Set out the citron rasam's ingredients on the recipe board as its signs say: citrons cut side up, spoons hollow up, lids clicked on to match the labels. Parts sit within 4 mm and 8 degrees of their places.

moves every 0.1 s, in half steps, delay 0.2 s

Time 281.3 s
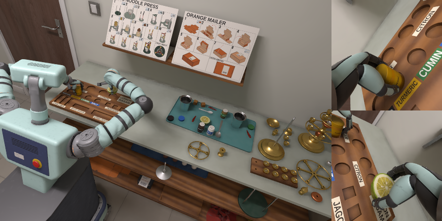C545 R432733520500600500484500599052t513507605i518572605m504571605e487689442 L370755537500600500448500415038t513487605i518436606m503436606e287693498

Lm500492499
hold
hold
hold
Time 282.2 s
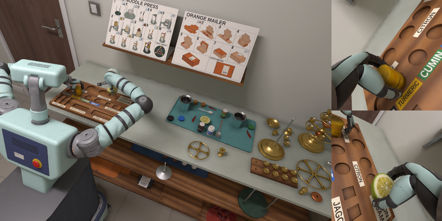C545 R432733520500600500484500599051t513507604i518571606m504570606e487689442 L370752537500600500448500415056t513495605i518426606m503426605e287690497

L499452498
L501460497
L501476497
L499490498t500495500i500505500m501506500
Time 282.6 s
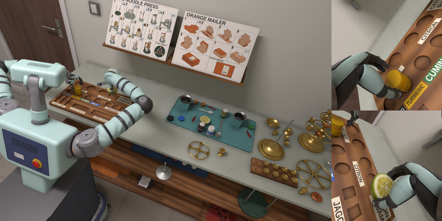C545 R432733520500600500484500599051t513507604i518571606m504570606e487689442 L370742537500600500448500415056t513495605i518426606m503426605e286687495

L499496498t500489500i500510500m501511500
L501498497t500488500i500511500m500512500
L501500497t500489500i500511500m500512500
L501500497t500490500i500511500m500510500
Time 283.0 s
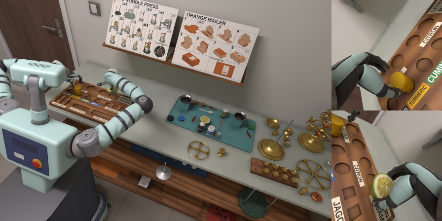C545 R432733520500600500484500599051t513507604i518571606m504570606e487689442 L370741537500600500448500415039t513487605i518434606m504435605e286686495

L501502497t500497500i500506500m500505500
L501504497t500496500i500505500m500504500
L501504497m500501500
L501506497t500493498i500506498m500502499e508500504
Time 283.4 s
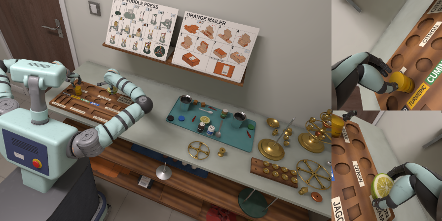C545 R432733520500600500484500599051t513507604i518571606m504570606e487689442 L370741537500600500448500415023t513480605i518444606m504444605e286687496

Rt502511499m499496499 L499508498t500498500i500501500m500501500
L499504498t500499500
hold
Li500499500
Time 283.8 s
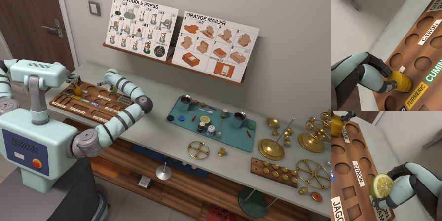C545 R432733520500600500484500599051t513507604i517571606m504570606e487689442 L370744537500600500448500415016t513475604i518447605m504446605e286687496

hold
Rt500511500
L501500497
L501506497
L501508497
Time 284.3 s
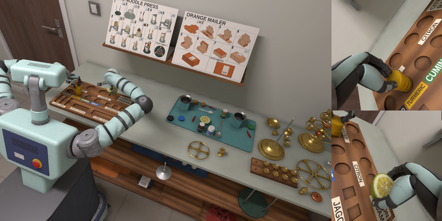C545 R432733520500600500484500599051t514507604i517571606m503570605e487689442 L370744537500600500448500415018t513476605i518446605m504446605e286687496

L501512497
Rt499512500 L499518498
L499522498m500499500
L499526498
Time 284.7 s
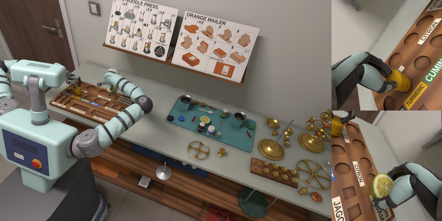C545 R432733519500600500484500599051t514507604i517571606m503570605e487689442 L370745537500600501448501415018t512476604i518446605m504446605e286688496

L499528498
L499530498
hold
Lm500500501
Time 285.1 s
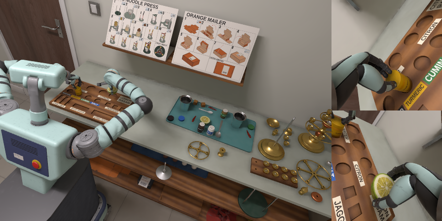C545 R432733519500600501484499599051t512507605i517572606m503571605e487689442 L370745536501600501448501415018t512476604i517445605m504445605e287688496

Lt501496499i500502499m500501500
Lt502490497i500506498m500502499
R496504512 L499510498t502491498i500505499
R494520530 L501474497t502496500i500501500m500499500
R487536549 L520452482500510500500t501505501i500495501m500496501
R481546563502502499500 L547456452500522500500t500510502i500493501m500495501
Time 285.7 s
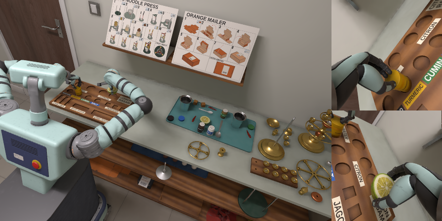C545 R432736523499600500484500599051t512507605i517572606m503571605e485691444 L370743537500600500448500415009t513470603i517449604m503447604e287687496

R482548560 L569474433500530500500
R485540550 L575484432500534500500
R491528534 L566490440500532500500t500506500i500495500m500495500e548494519
R495512515 L552494452500524500500t500510500i500490500m500490500
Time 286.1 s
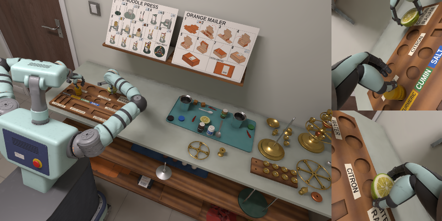C545 R428746536500600500484500599051t512507605i517572606m503571605e476698453 L383737525500600500432500427024t513479604i517442605m503442605e293685499

R498500501500502500500 L535496465498514501500t500515500i500485500m500485500
L515496483498506501500t500518500i500482500m500483500
R501498497 Lt500519500i500482500m500482500
hold
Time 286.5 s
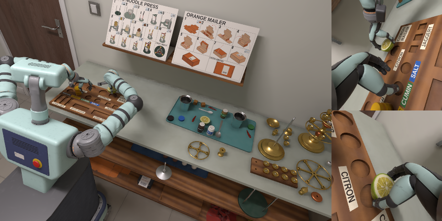C545 R427748538500600500485500599051t512507605i517572606m503571605e474699455 L391736518499600499423499436052t513493605i517428605m503428605e299683501

R501498497
hold
hold
L500498500
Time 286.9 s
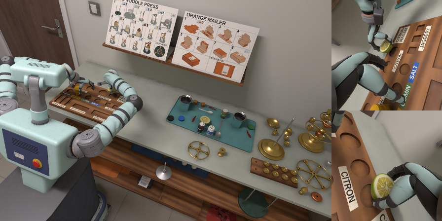C545 R427748539500600500485500599051t512507605i517572606m503571605e474699455 L391737518499600499423499436078t513506605i517416605m503416605e299683501

hold
L501498497
hold
hold
R501516494
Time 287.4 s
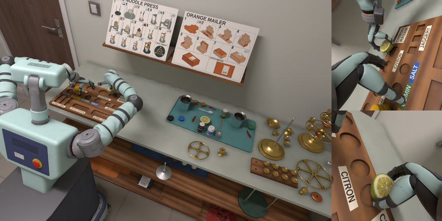C545 R427748539500600500485500599051t512507605i517572606m503571605e474699455 L391737518499600499423499436078t513506604i517416605m503416605e299684501

R500534493
R501532494
R499524496
R499520496
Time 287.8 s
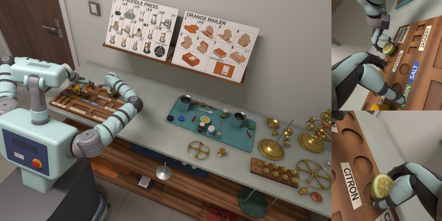C545 R427754538500600500485500599051t512507605i517572606m503571605e474703454 L391737518499600499423499436078t513506604i517416605m503416605e299684501

R499514498
R499506498
hold
hold
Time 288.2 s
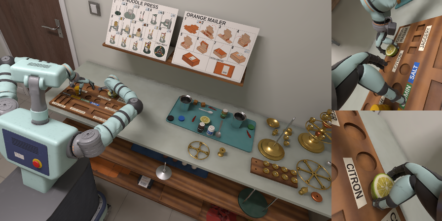C545 R427757538500600500485500599051t512507605i517572606m503571605e474705455 L391737518499600499423499436078t513506604i517416605m503416605e299684501

hold
R501496497502498499500t500506500i500496500m500498500
Rt500501500i500499500m500499500
Rt500499500i500501500m500501500
Rt500499500i500502500m500502500
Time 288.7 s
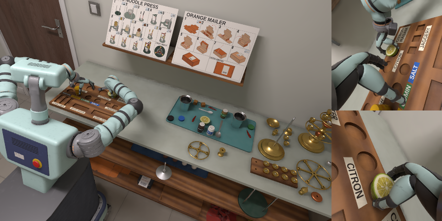C545 R427757538500600500484500599053t512506605i517572606m503571605e474705454 L391737518499600499423499436078t513506604i517416605m503416605e299684501

Rt500498500i500502500m500503500
Rt500498500i500503500m500503500
Rt500491500i500509500m500509500
R501494497t501488499i500512499m500512500
R501476497t501491500i500508500
R506454494499504503500
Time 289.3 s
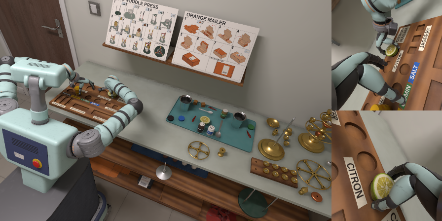C545 R427757538500600500484500599067t512500605i517580606m503578606e474705454 L391737518499600499423499436078t513506604i517416605m503416605e299684501

R530446480499516517500t500499500
R561446465498528530500e557478453
R579456456499538539500e571484437
R584464452502542544500t500498500i500502500m500502500
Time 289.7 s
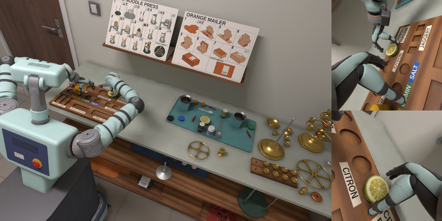C545 R434747534489599500496499600080t513493604i517585605m503586606e482700449 L391737518499600499423499436078t513506604i517416605m503416605e299684501

R581472452505542544500
R577472454510542544500
R575474453514542543500
R572474453517542541500
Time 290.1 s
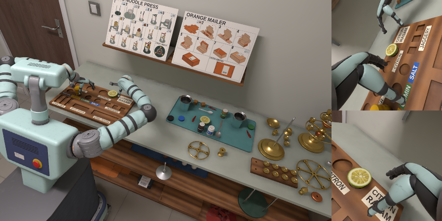C545 R451740525458590513529499596081t513491604i517585605m503587606e498699430 L391737518499600499423499436078t513506604i517416605m503416605e299684501

R572476453519542540500
R574476452522542538500
R575476451525542534500
R574476452525540531500
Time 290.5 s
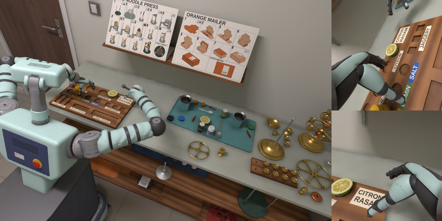C545 R467734516443570542558499581081t513491604i517585605m503587606e506700409 L391737518499600499423499436078t513506604i517416605m503416605e299684501

R559478459524530525500
R544482469518522517500
R522488483508512509500
R506496494502504503500
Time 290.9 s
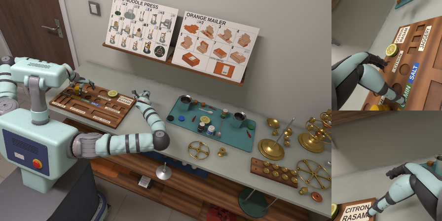C545 R479730508444552564575499566081t513491604i517585605m503587606e509700393 L391737518499600499423499436078t513506604i517416605m503416605e299684501

R497498499
hold
hold
B501497500
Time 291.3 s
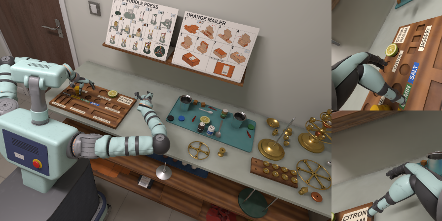C545 R481729507445549568577500563081t513491604i517585605m503587606e509700392 L391737518499600499423498436078t513506604i517416605m503416605e299684501

B502490500
B503483500
B505477499
B506470499
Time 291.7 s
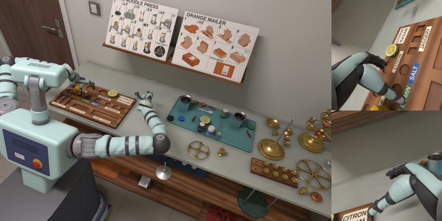C545 R483729507445549568577499563081t513491604i517585605m503587606e513700391 L393737518499600499423499436078t513506604i517416605m503416605e303684500

B507464499
B509458499
B510453499
B510448499
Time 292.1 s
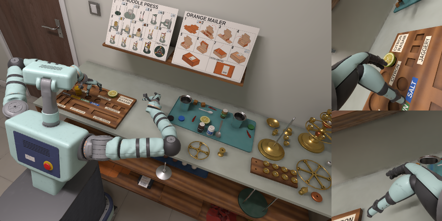C545 R501729504445549568578500563081t513491604i517585605m503587606e528700388 L411737515499600499423499436078t513506604i517416605m503416605e319684498

B511443498
B512439498
B513437498
B514434498
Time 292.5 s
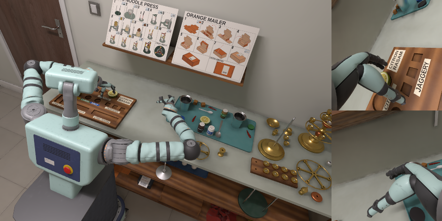C545 R527729499445549568578500563081t513491604i517585605m503587606e553700384 L437737511499600499423499437078t513506604i517416605m503416605e345684494

B514432498
B514431498
B514430498
B514430498
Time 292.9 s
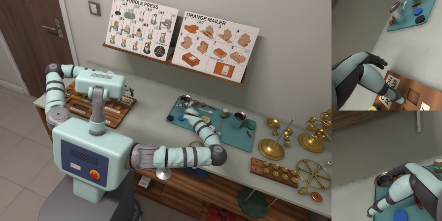C545 R554729494446549568578500562081t513491604i517585605m503587606e583700378 L464737506499600499422498437078t513506604i517416605m503416605e376684490

B514431498
B514433498
B513435499
B512438499
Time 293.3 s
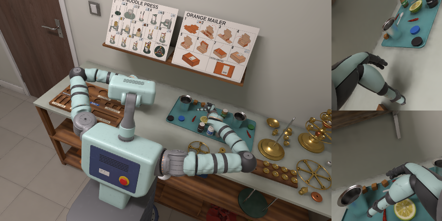C545 R586729488446549569578500562081t513491604i517585605m503587606e614700372 L496737501499600499422498438078t513506604i517416605m503416605e407684485

B512442498
B511446498
R496496501 B510450499
B509455499
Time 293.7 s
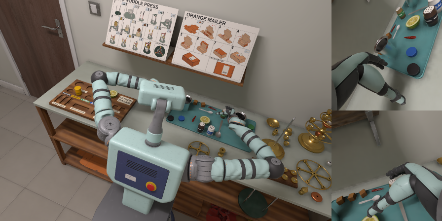C545 R616729482446549569579500562081t513491604i517585605m503587606e640700366 L526737495499600499421498438078t513506604i517416605m503416605e434684480

B508461499
B507467499
B505473499
B504479499
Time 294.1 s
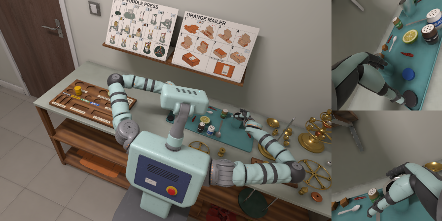C545 R633729479446548569579500561081t513491604i517585605m503587606e658700363 L543737492498600499421498438078t513506604i517416605m503416605e452684477

B503486500
B502493500
hold
hold
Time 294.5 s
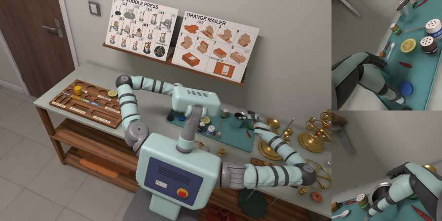C545 R641729477446548569579500561081t513491604i517585605m503587606e665700361 L552737490498600499421498438078t513506604i517416605m503416605e459684476

hold
hold
hold
hold
